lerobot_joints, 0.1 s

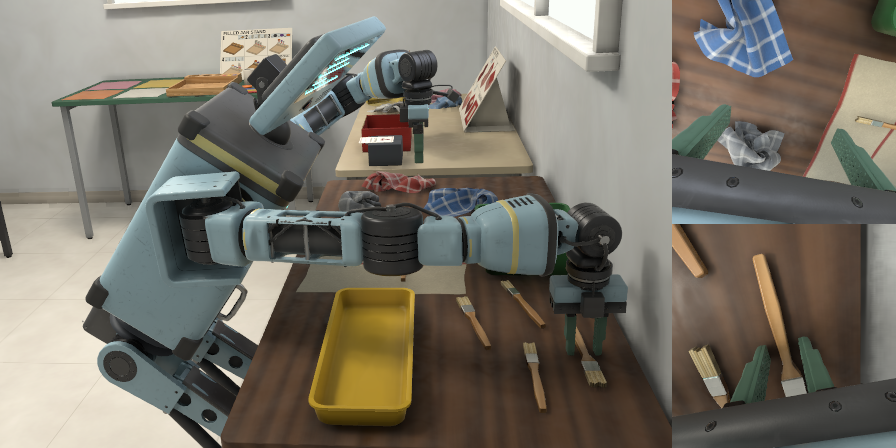R joints 129 21 -97 34 97 -89 -79, 715 -309 15, 1 1 -100, 100 2 1, 32. L joints 153 65 -91 112 111 -108 51, 440 333 180, 0 0 -100, 0 -100 0, 110. Torso joints 271. Base. Camera 466 -1376 645, -13 93 -35, 99 12 -6
{"right_j1.pos": 129.0, "right_j2.pos": 21.3, "right_j3.pos": -97.2, "right_j4.pos": 33.6, "right_j5.pos": 97.0, "right_j6.pos": -89.0, "right_j7.pos": -79.3, "right_grip.pos": 29, "left_j1.pos": 153.1, "left_j2.pos": 64.8, "left_j3.pos": -90.7, "left_j4.pos": 112.5, "left_j5.pos": 110.9, "left_j6.pos": -107.7, "left_j7.pos": 51.0, "left_grip.pos": 100, "t1.pos": 270.6, "forward.pos": 0.0, "left.pos": 0.0, "turn_left.pos": 0.0}

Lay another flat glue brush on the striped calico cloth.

{"right_j1.pos": 128.5, "right_j2.pos": 21.0, "right_j3.pos": -97.1, "right_j4.pos": 32.9, "right_j5.pos": 97.0, "right_j6.pos": -88.9, "right_j7.pos": -79.7, "right_grip.pos": 29, "left_j1.pos": 153.1, "left_j2.pos": 64.8, "left_j3.pos": -90.7, "left_j4.pos": 112.4, "left_j5.pos": 110.9, "left_j6.pos": -107.7, "left_j7.pos": 50.9, "left_grip.pos": 100, "t1.pos": 270.6, "forward.pos": -0.1, "left.pos": 0.0, "turn_left.pos": 0.0}
